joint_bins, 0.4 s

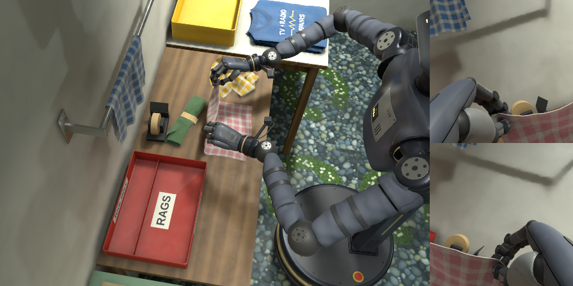R joints 33 62 -57 100 128 16 -45, 619 -258 927, 61 42 -67, 74 0 67, 0, tips 15 41 122, 23 55 125, 6 55 124, -10 43 56, -22 42 51. L joints 52 24 -83 97 -29 -51 108, 621 -41 929, 61 -43 -67, -74 0 -67, 0, tips 16 -43 123, 24 -55 125, 6 -55 124, -10 -43 56, -22 -42 51. Torso joints 707. Base. Camera 554 766 2099, 3 -54 -84, -99 -11 3

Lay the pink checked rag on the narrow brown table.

96 132 145 140 93 137 151 0 128 128 128 128 128 128 128 128 128 128 128 128 128 128 128 112 130 127 136 104 121 134 1 128 128 128 128 128 128 128 128 128 128 128 128 128 128 128 128 128 128 128
